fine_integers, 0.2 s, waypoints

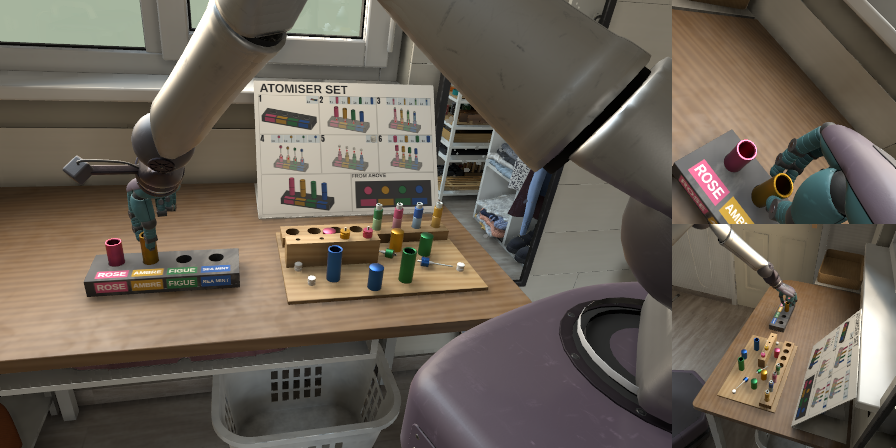R 688 268 76, 4 2 -100, 100 4 4, 17, tips 15 30 124, 24 62 126, 6 62 125, -10 43 56, -22 42 51. Camera -31 339 479, 76 -45 -47, -48 -87 7
68846,26828,7609,21588,22575,650,1680,1509,2992,12399,2439,6162,12587,607,6182,12507,-991,4298,5558,-2174,4160,5074

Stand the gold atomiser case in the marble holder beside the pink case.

68835,26824,6951,21590,22568,647,144,1690,4317,12001,2280,5346,12347,594,5663,12303,-1014,4242,5601,-2134,4160,5079
